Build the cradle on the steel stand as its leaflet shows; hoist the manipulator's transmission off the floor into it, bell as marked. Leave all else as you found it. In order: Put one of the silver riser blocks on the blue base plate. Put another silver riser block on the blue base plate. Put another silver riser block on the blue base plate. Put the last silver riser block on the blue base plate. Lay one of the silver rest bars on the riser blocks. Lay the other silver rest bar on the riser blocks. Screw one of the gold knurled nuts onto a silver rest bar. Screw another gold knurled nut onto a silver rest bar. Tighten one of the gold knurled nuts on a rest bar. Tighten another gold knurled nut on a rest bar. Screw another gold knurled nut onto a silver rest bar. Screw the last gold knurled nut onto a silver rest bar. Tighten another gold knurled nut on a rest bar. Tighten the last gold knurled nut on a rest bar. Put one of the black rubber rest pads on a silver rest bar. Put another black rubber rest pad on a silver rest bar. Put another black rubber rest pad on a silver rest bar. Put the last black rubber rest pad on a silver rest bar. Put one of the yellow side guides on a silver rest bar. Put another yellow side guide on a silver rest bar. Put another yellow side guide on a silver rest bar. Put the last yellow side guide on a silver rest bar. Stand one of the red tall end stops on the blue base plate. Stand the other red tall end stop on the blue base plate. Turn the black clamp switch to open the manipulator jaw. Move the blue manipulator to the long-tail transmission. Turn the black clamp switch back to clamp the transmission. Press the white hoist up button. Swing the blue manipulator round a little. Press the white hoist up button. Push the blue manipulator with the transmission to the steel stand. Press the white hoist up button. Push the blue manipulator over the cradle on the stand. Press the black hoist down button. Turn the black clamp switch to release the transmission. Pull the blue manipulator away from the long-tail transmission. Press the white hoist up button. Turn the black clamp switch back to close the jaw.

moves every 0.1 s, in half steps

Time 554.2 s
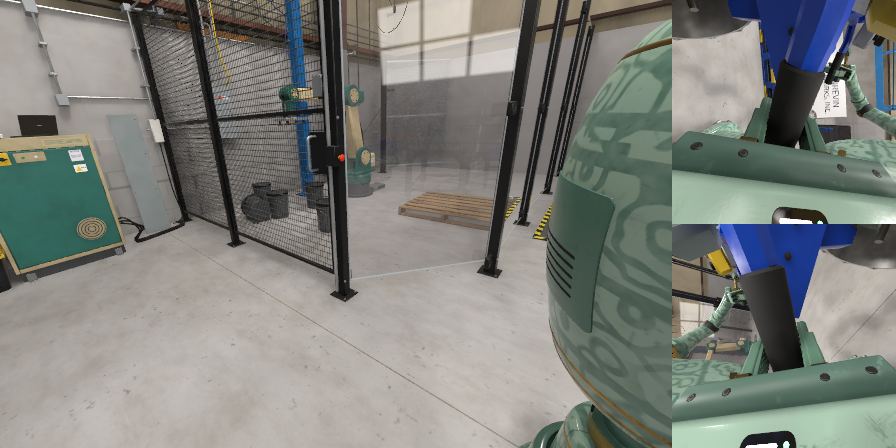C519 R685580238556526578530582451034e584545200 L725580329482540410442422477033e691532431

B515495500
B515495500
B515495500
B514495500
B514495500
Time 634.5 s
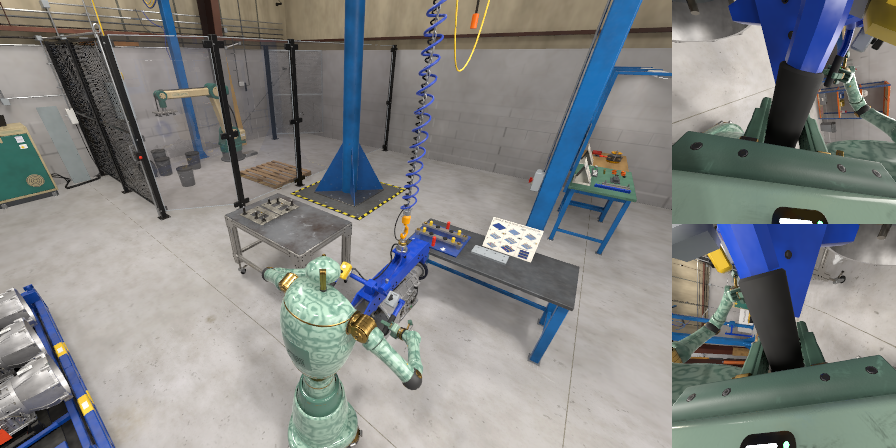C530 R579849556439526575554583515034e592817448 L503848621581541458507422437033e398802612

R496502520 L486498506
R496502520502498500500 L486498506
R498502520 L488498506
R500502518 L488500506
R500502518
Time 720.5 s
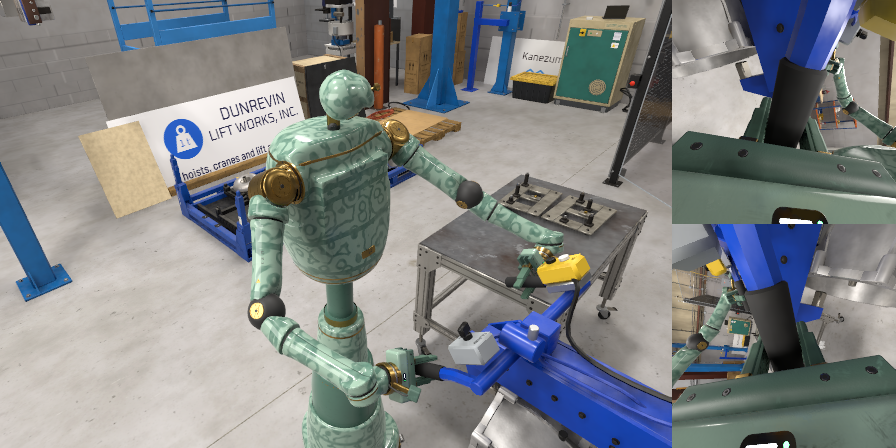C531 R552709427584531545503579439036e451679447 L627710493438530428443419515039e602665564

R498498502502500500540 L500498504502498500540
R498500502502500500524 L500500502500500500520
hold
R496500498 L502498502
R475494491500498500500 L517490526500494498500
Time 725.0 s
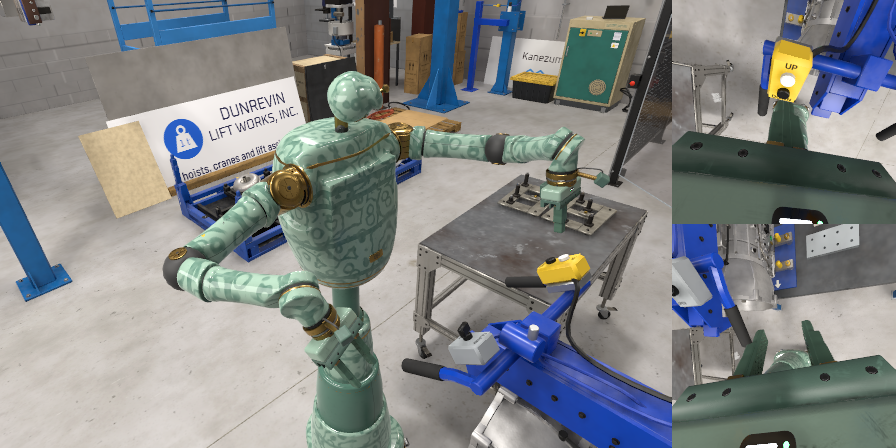C531 R509672392554583487442526423046e415635434 L637650480513598488425502434000e618623554

B514500500
B508500500
hold
hold
hold
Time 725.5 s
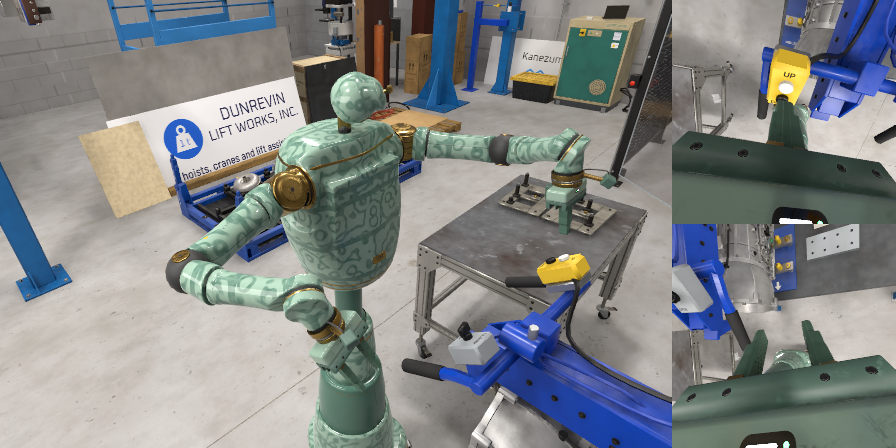C531 R511672391554583487442526423046e418635431 L638649479513598487425502434000e620623552

hold
hold
hold
hold
hold
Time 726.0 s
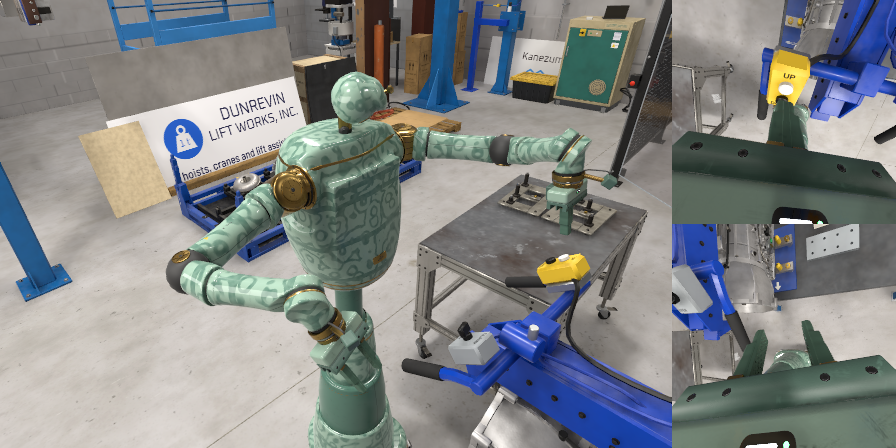C531 R511672390554583487442526423046e417635431 L639649478513598488425502434000e620623552

hold
hold
L503518496502500502500
L505534491505500505500
L505540491505500505500
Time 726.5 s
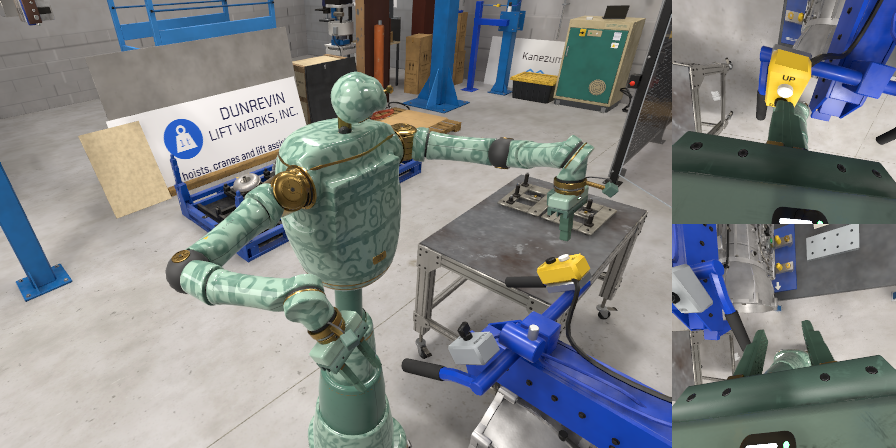C531 R511672390554583487442526423046e417635431 L639654477510599490425501434000e620624550

L505540493504502503500
L503540494505502505500
L503538492505500505500
L503536496504500503500
L502528498502500504500
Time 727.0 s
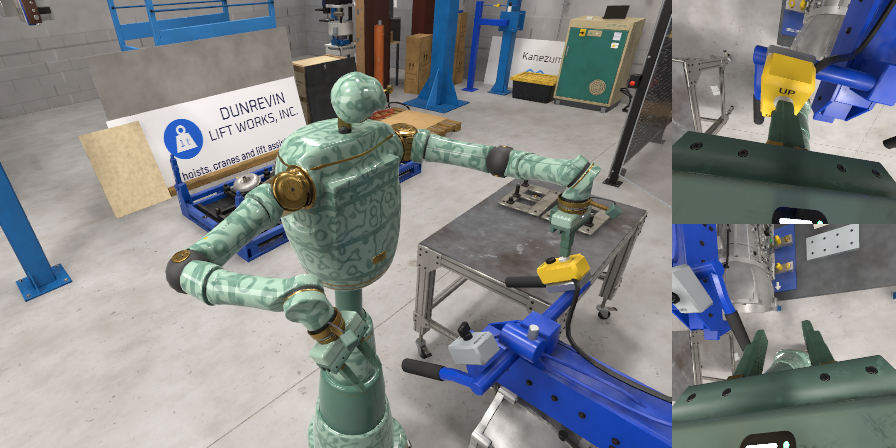C531 R511672390554583487442526423046e417635431 L640664475506600494424501435000e618629546

L500504502500500500500
L498492504498500498500
L499488508498500498500
L503486510498500498500
L505484511500498498500
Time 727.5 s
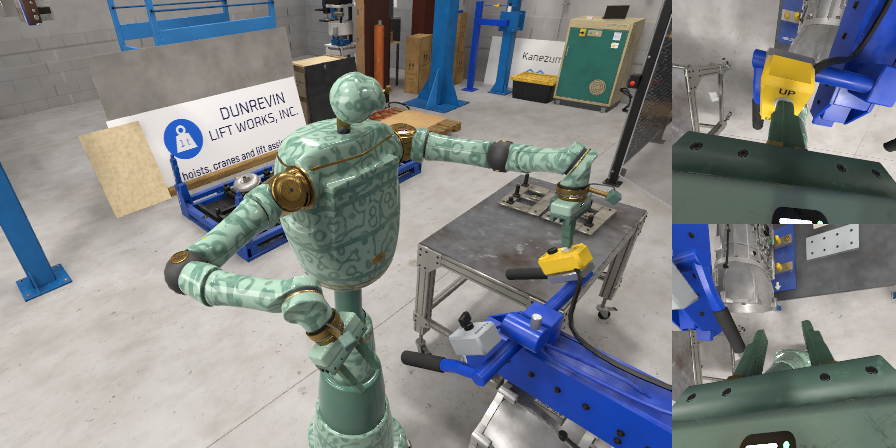C531 R510672390554583487442526423046e417635431 L639655474510599488424500435000e619626547

L505484511500498498500
L505484509500500498500
L503484510500500498500
L503484508498500498500
L502480504498500498500
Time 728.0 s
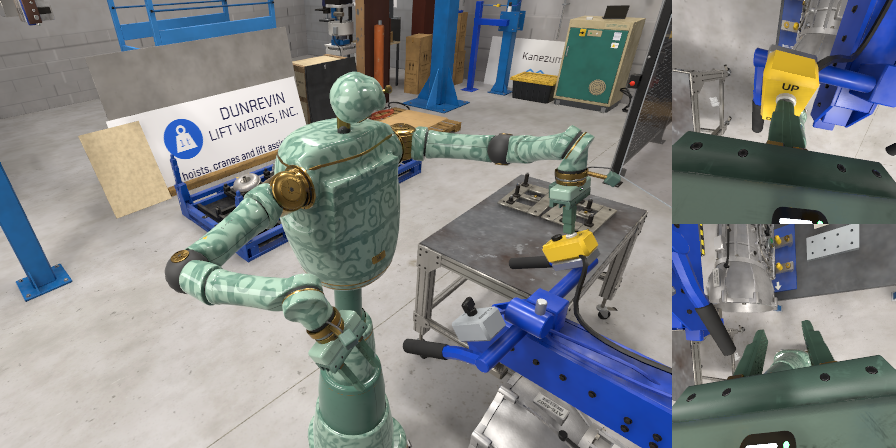C531 R510672391554583487442526423046e418635431 L639647476513598484424500435000e620622550

L504474500498500496500
L502470500498498496500
L498466502496498497500e500490502
L498464504496500497500
L498464504496500497500
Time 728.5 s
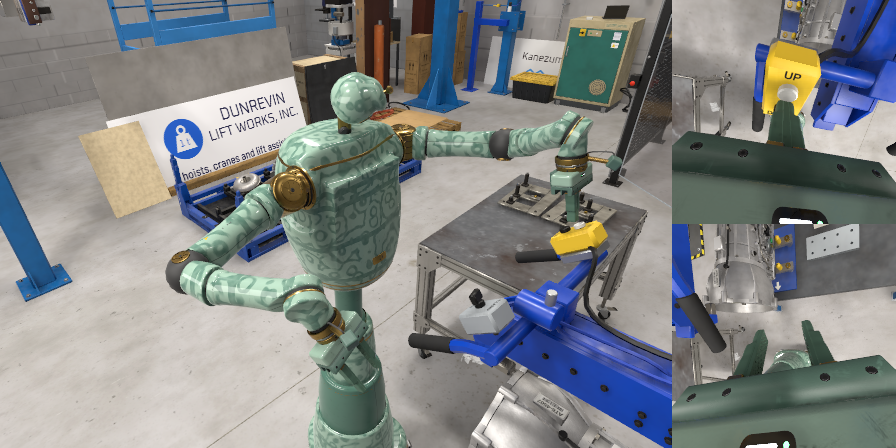C531 R511672390554583487442526423046e418635431 L640638476517597481425500434000e620618550

L498462502496500497500
L498464502495500495500
L498464502495500495500
L498464502496500497500
L498462502496500497500
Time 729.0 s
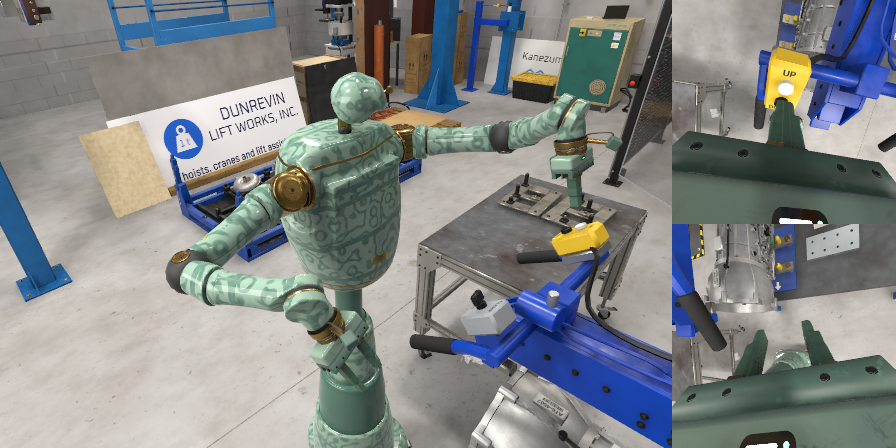C531 R511672390554583487442526423046e417635431 L639628476521595477425500434000e619612551

L498454502493500495500
L498446502493500495500
L498442502496500497500
L498442502
L498444502
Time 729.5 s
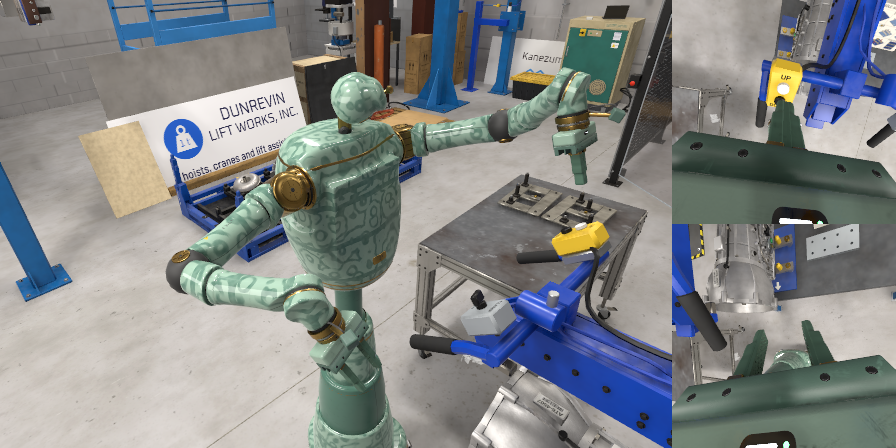C531 R511672390554583487442525423046e417635431 L639613477524593473425500434000e617604551

L498448502
L498468502
hold
hold
hold
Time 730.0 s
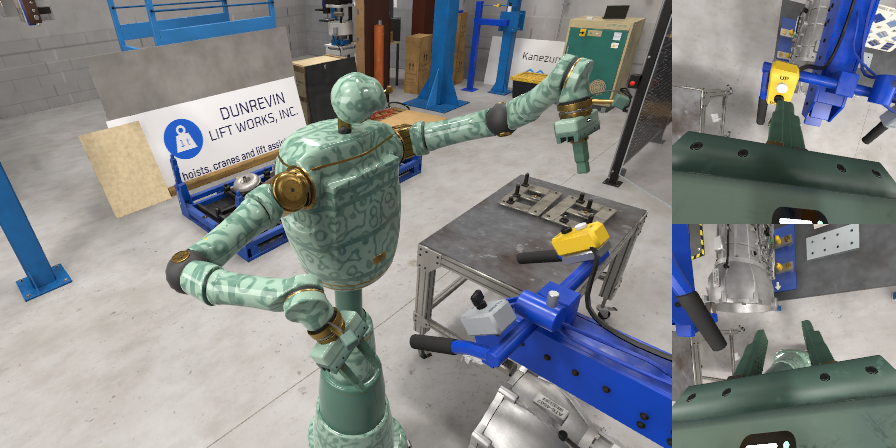C531 R511672390554583487442526423046e417635431 L639607477524593473425500434000e615598549

hold
hold
L500498502
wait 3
L503530496e510530499
L509562491500500498500
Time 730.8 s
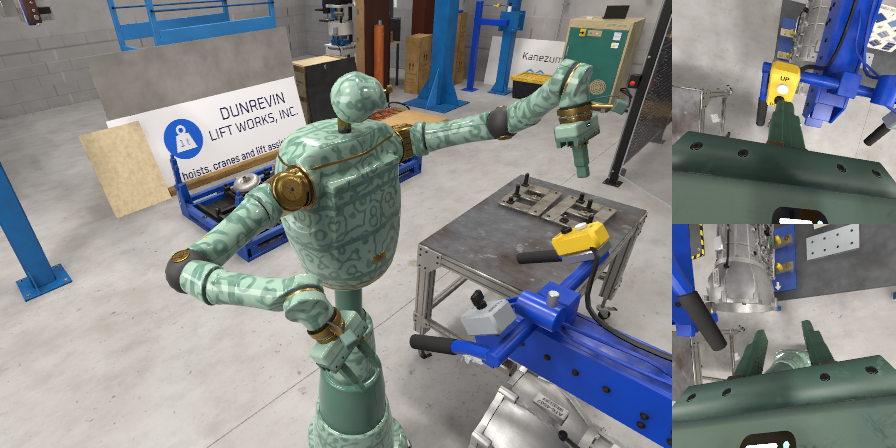C531 R511672390554583487442526423046e417635431 L639612476524593473425500434000e616601549

L510574487
L509568487498500500500
L505540493
hold
hold
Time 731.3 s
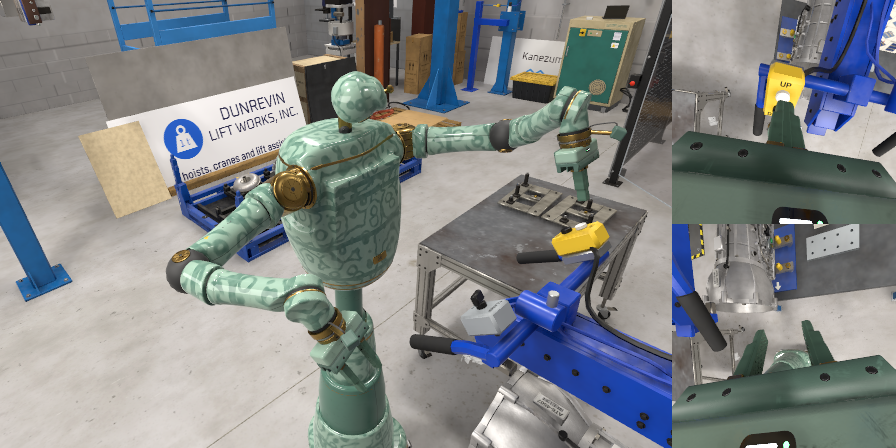C531 R511672390554583487442526423046e417634431 L641623474524593472425500434000e619611550

hold
hold
hold
L502518498502500500500
L503534496502500502500
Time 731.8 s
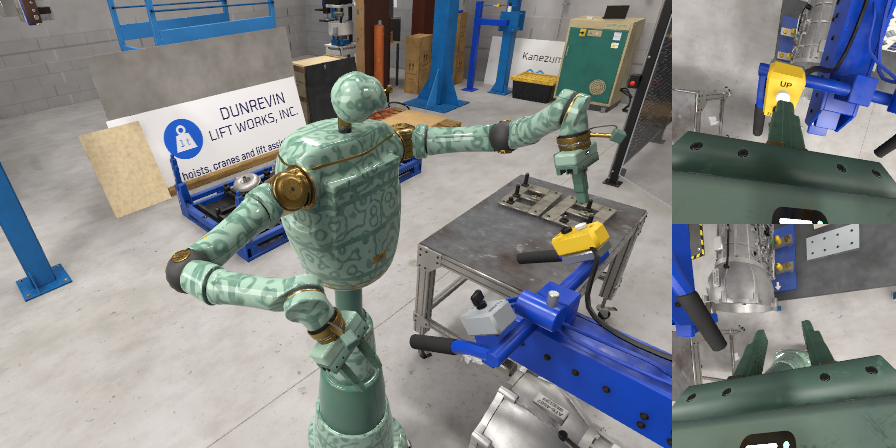C531 R511672390554583487442526423046e417634431 L641626474524593473425501434000e619612550

L503538494502500502500
L505538495504500502500
L503538496504500503500
L503540496
L504536498502500502500
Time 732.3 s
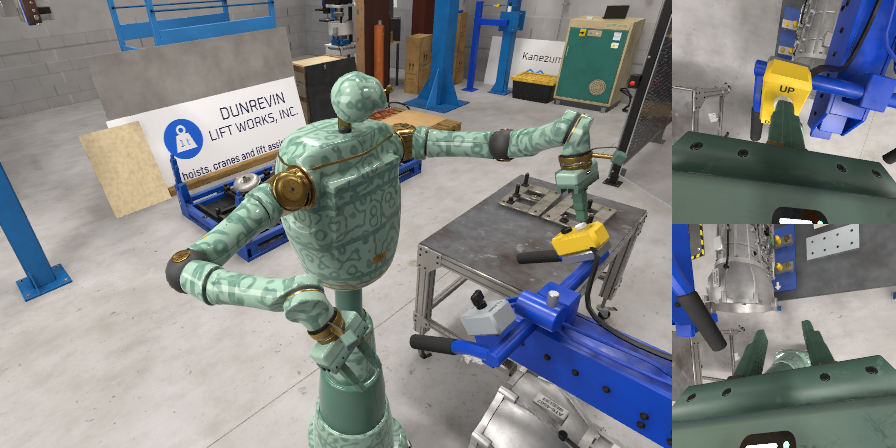C531 R511672390554583487442526423046e417634431 L643637472522595476425501434000e619618548

L500528500504500503500
L498502500500500500500
L498480502498500498500
L500474502498500496500
L502468500496500497500
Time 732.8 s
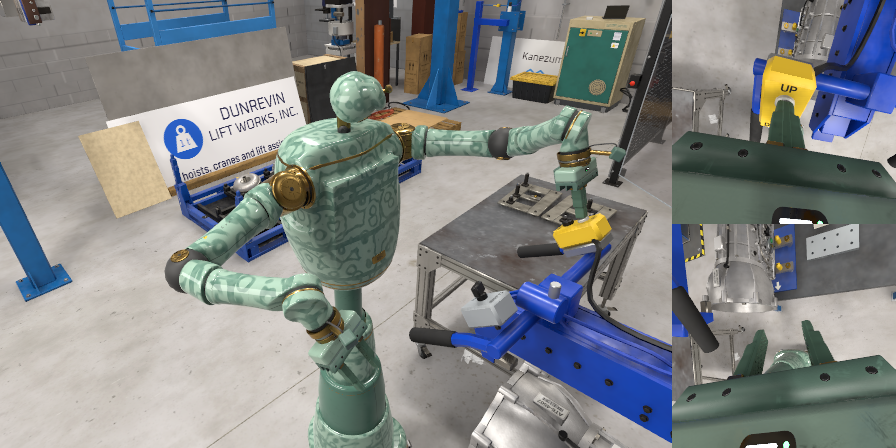C531 R510672391554583487442526423046e417634431 L642633472524594474425501434000e619617549

L504466500496500497500
L504464502
L502464502498500498500e495484493
L500464502
L500458502
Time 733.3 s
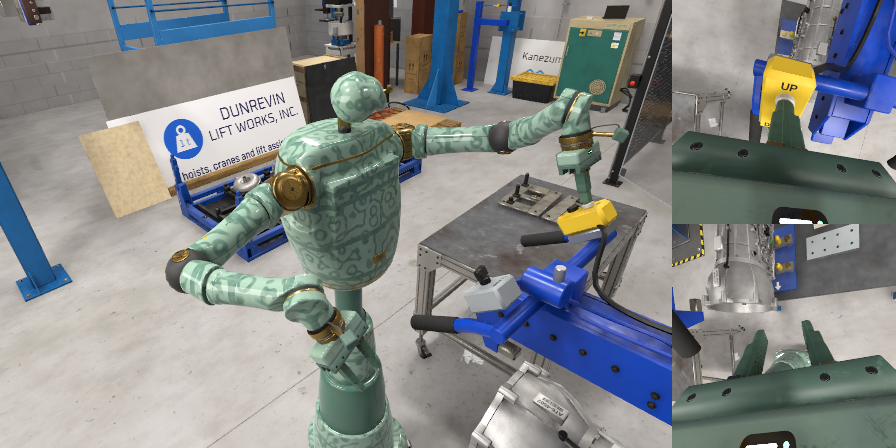C531 R511672390554583487442526423046e417634431 L642623472525593472425501434000e618612548

L498448502
L498442502
L498442502
L496442502
L496446502
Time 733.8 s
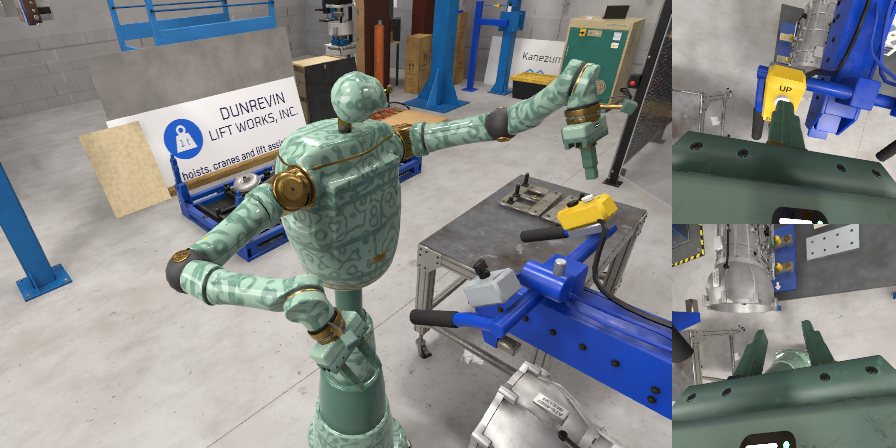C531 R511672390554583487442525423046e417634431 L642607473525593472425501434000e613600545

L498466502
hold
hold
hold
hold
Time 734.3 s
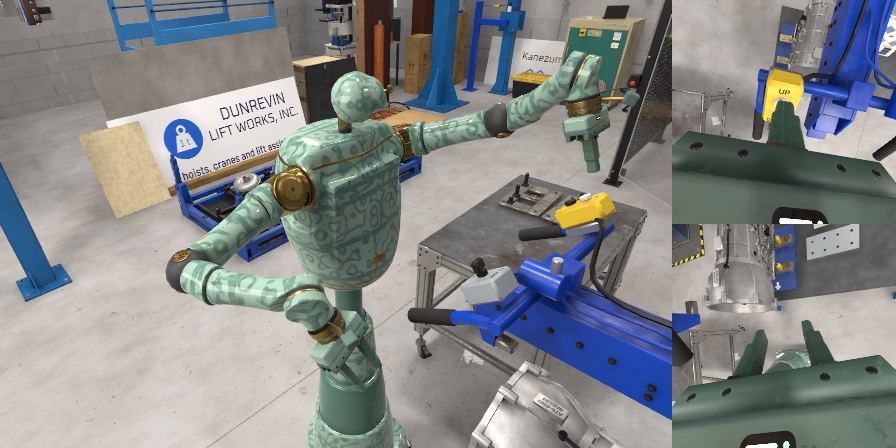C531 R511672390554583487442526423046e417634431 L642605473525593472425501434000e612597544

R505464473508512497500 L490522535498498498540
R512426446515524494500 L480546571496498497540
R524414451517528494500 L480558585496498498540
R532412464517530494500 L480560587498498500527
R538412479517530494500 L480558585498498498500e527548589
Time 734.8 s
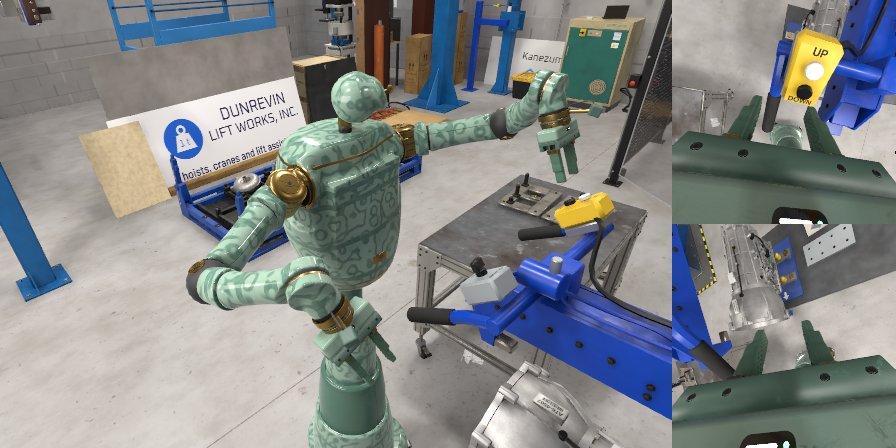C531 R516652380555582487428540443046e429637425 L637618492529591469426501433055e623607566

R542416495517532494500 L476558581498498498500e519550588
R541428509519532494500 L476558581498498498500e509538596
R539440522519530492500 L476556583498498500500e502536598
R540446531517530492500 L478556583498498500500e495540595
R543448541517530494500 L478556583496496498500
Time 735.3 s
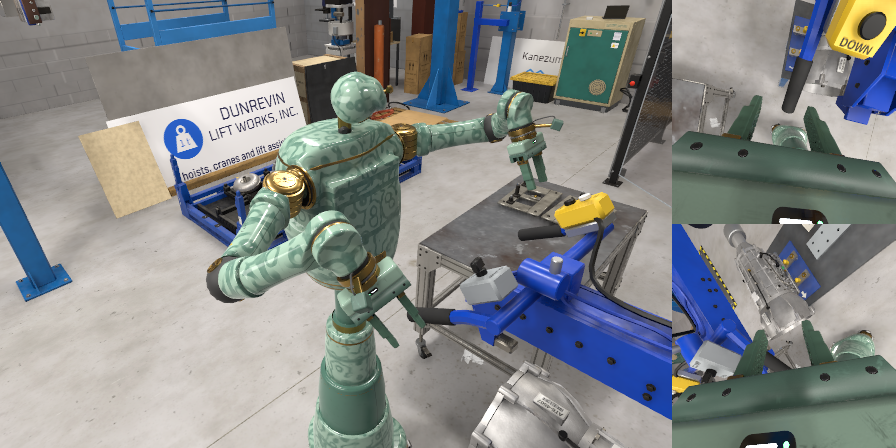C531 R528634384557581486419552474046e443631419 L631634514532589466427500431055e625620592

R546450547519530494500 L478558583496496498500
R549454555519532492500 L479554577498498498500
R550454563519532492500 L486532548
R551456570519530492500
R555458576519530492500
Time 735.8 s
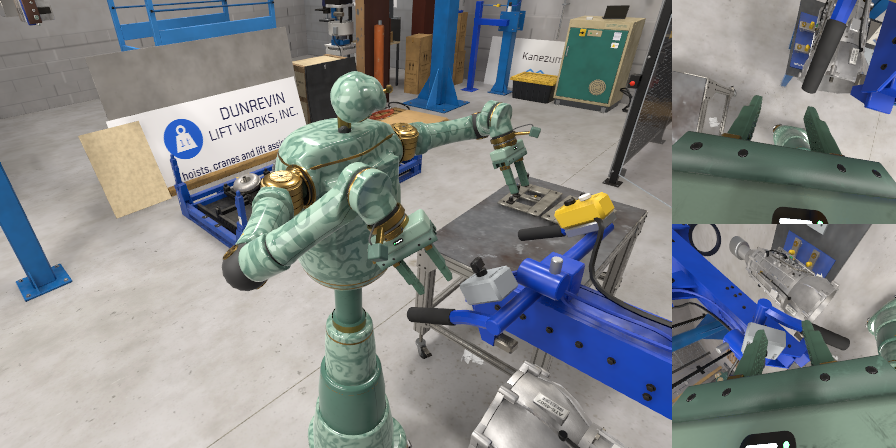C531 R542621402558580483420560510046e453623417 L627643527534587465428500430055e619624611

R557462576517528494500
R558462580517526494500
R552464580515524492500e553464504
R529478553509516495500
hold
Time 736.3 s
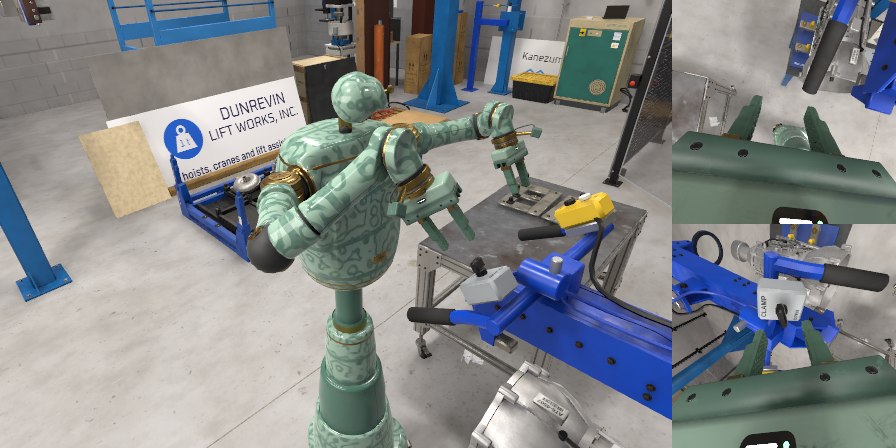C531 R554613420558580481427560533046e465613417 L628643527534588465429500430055e619624611

R498498498
hold
hold
R500500502
hold
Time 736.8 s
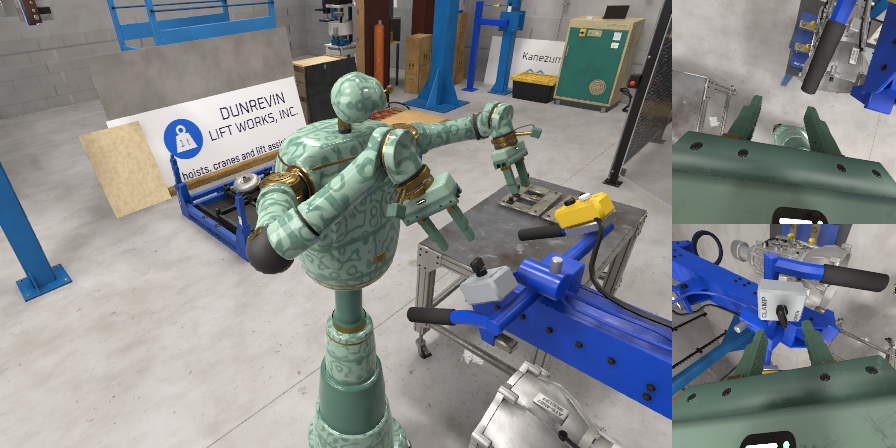C531 R554613419558579482427560533046e465613417 L627643527534588466429500430055e619624611

R500498504 L500500504
R500498502 L500500502
hold
hold
R515522494
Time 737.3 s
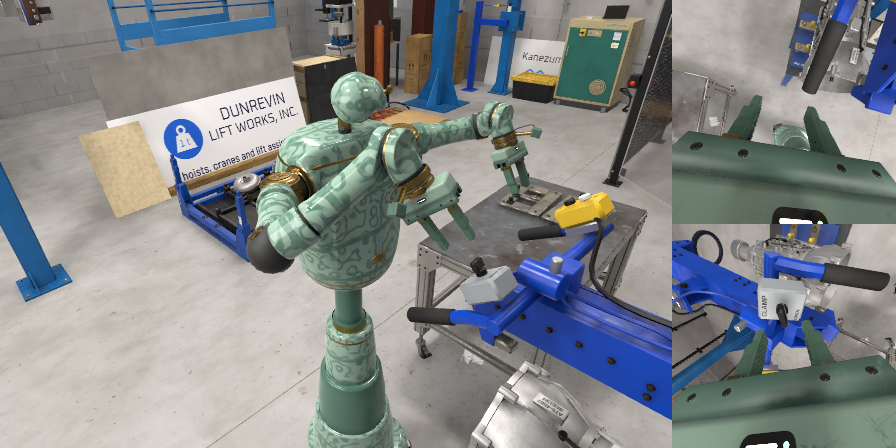C531 R555614419558579482427561533046e466613418 L627643527534588466429500430055e619624611

R531542488500498500500
R537546488
R533542488
R525536489500500500500
R519528494
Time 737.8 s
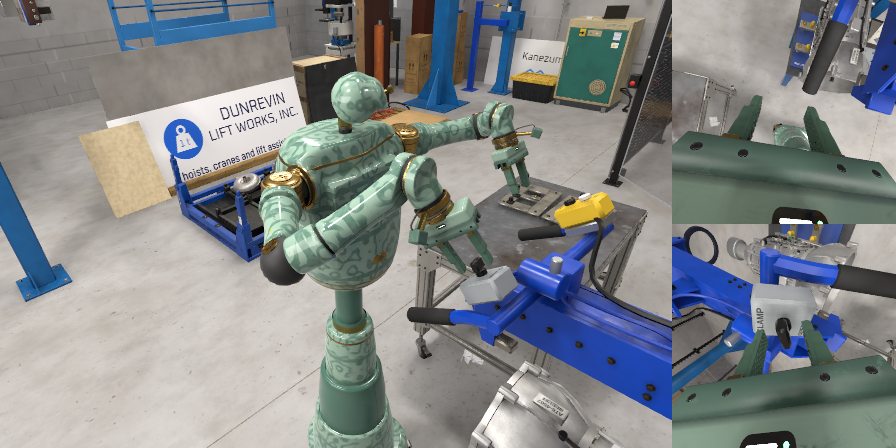C531 R564625416558580483427560532046e471620417 L628643527534588466429500430055e619624611

R510514499
hold
hold
R498500500500500500460
R498500500500500500460
R500498500500500500460
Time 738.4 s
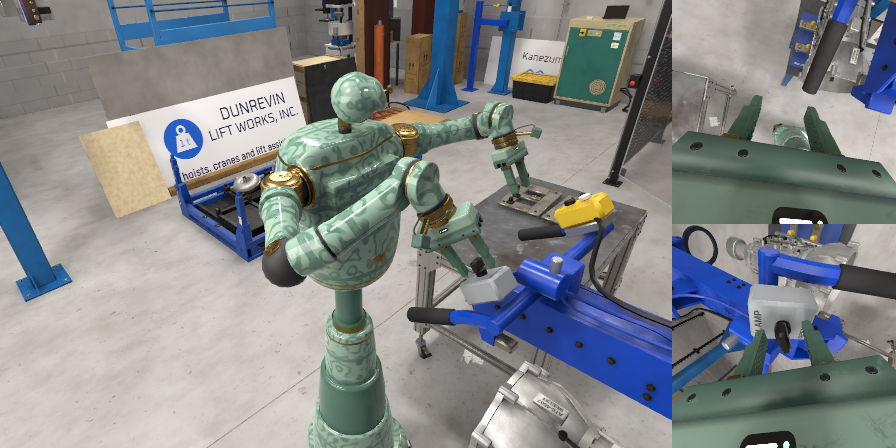C531 R565627416558580482427560532046e472621417 L627643527534588466429500430055e619624611

R500498500
hold
hold
R498500500500500500476
hold
R498500502498498502500
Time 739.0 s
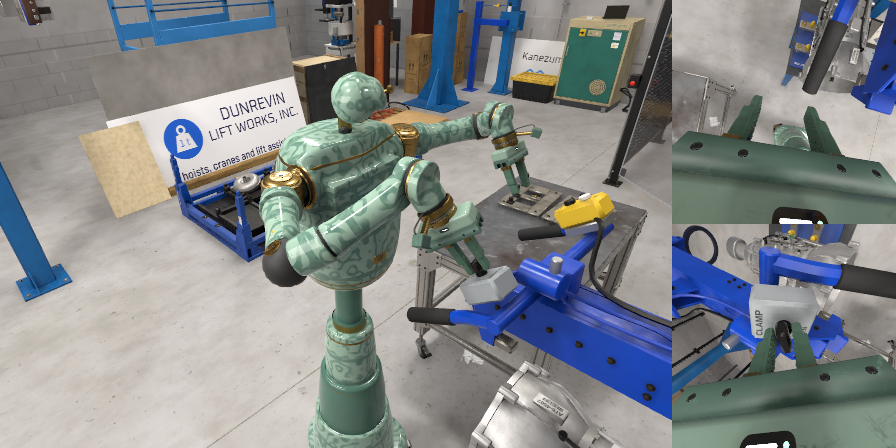C531 R565626415558580482427560532022e472621417 L628643527534588466429500430055e619624611

R498500502495488507500
R498500502490478513500
R498500500486472518500
R500500500484472518500
R500500500484472518500
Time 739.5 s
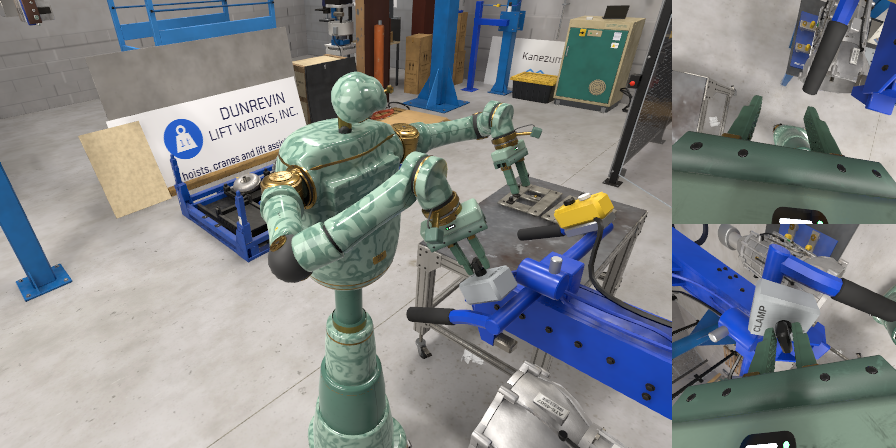C531 R565626416551585485416553510022e475619418 L628643527534588466429500430055e619624611

R500500500484472518500e523496505
R500500500486474518500
R500500500486474518500
R500500500484472518500
R500502500484472518500
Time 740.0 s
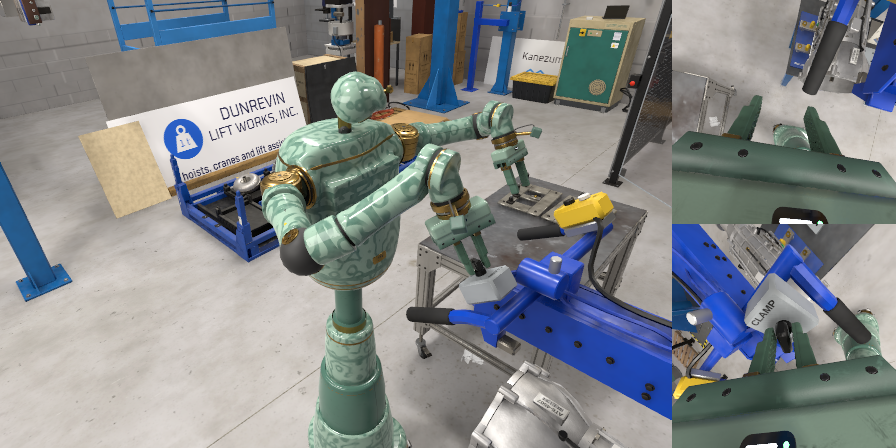C531 R564626416540590484409537480022e481616420 L627643527534588466429500430055e619624611

R500502500486474518500
R500502500486474518500
R500502500484474518500
R500502500484474518500
R500502500486474518500
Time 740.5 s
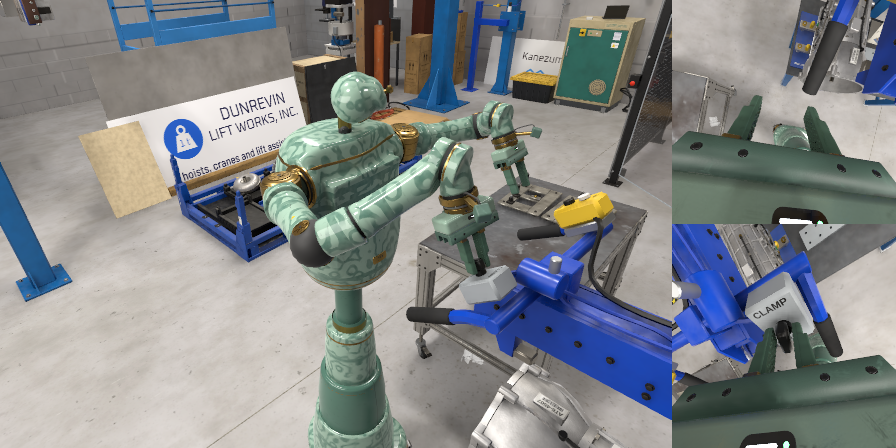C531 R565626416530593480414518452022e486612421 L628643527534588466429500430055e619624611

R500502500484474520500
R500502500484474518500
R500502500486476516523
R500502500491486511500e517500506
R500500500497496504500
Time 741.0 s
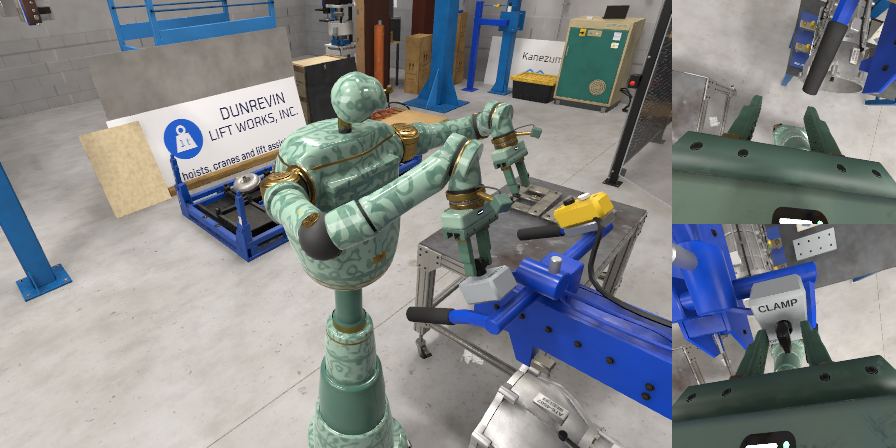C531 R565627416521594475426499433045e490611423 L627643527534588466429500430055e619624611

hold
R498494500
R493472507
R486448516
R484436520e485436512
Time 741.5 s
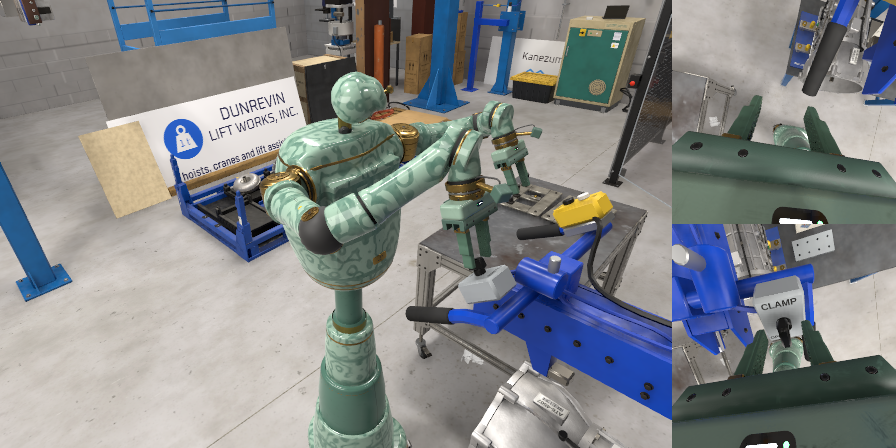C531 R563621417521594474426498433045e490606424 L628643527534588466429500430055e619624611

R480444519500500500510
R453486508498498498500
R425532495497498494500
R412552486497498492500
R406556485495498493500
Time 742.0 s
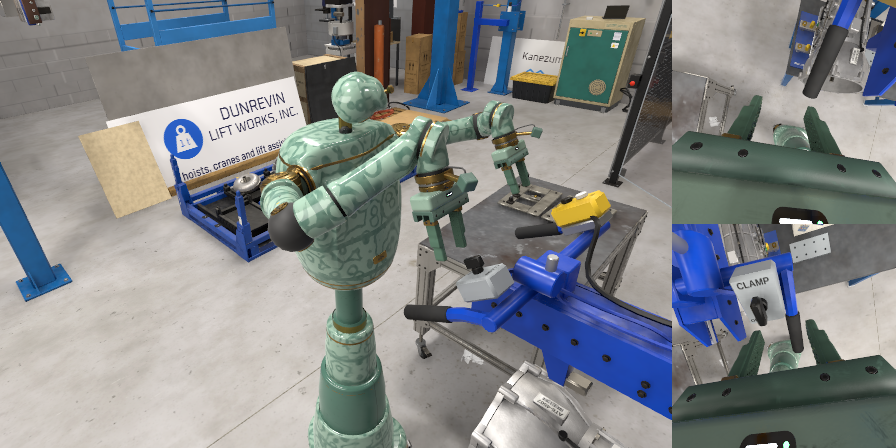C531 R549620418525593472427499432055e473605420 L628643527534588465428500430055e619624611

R408554489495498495500e405556481
R413554494497498494500
R415554494498498496500
R412554490496498497500
R408554489495498495500
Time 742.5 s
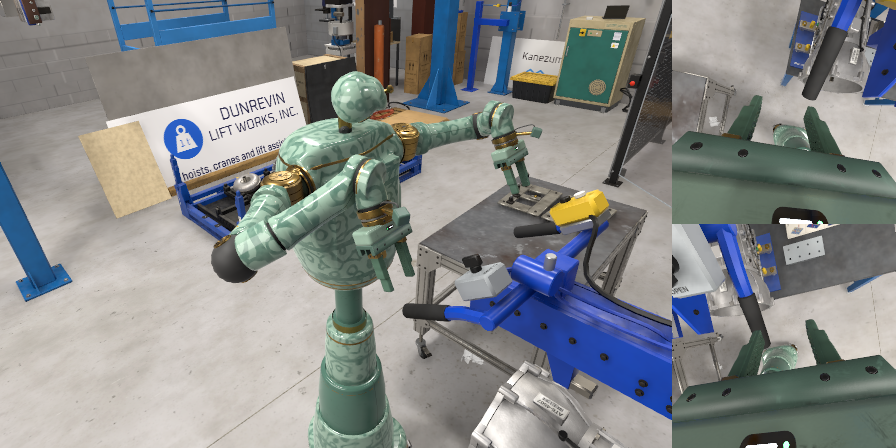C531 R525635416531589468428500431055e444620419 L628643527534588465428500430055e619624611

R414550490495498495500
R447530494
hold
hold
R506500501
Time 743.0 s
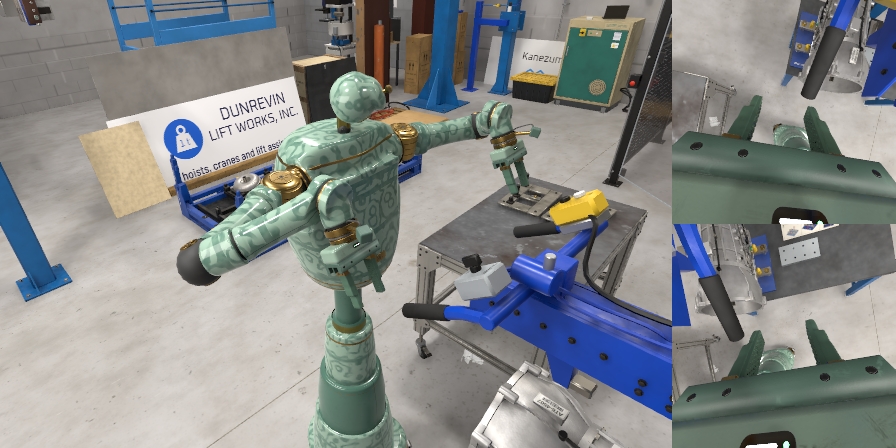C531 R513642414534588466429500430055e429624424 L627643527534588466429500430055e619624611

hold
hold
hold
hold
hold
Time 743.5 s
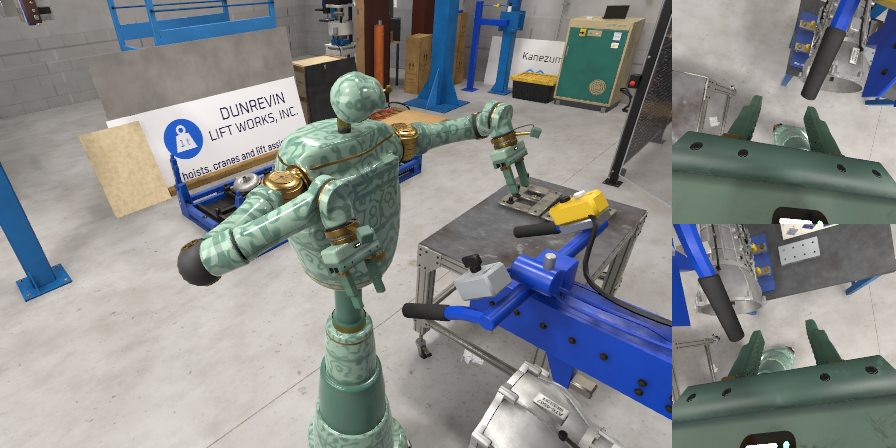C531 R512642414534588466429500430055e429624424 L627643527534588466429500430055e619624611

hold
hold
hold
hold
hold
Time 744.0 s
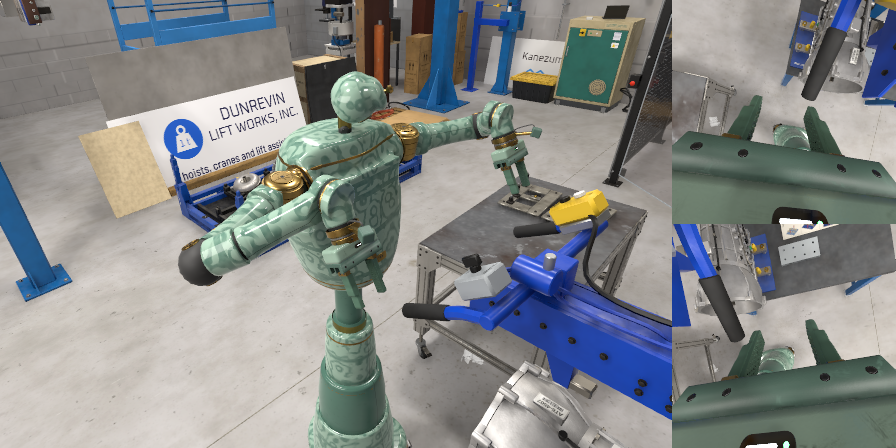C531 R513642414534588466429500430055e429624424 L627643527534588466429500430055e619624611

hold
hold
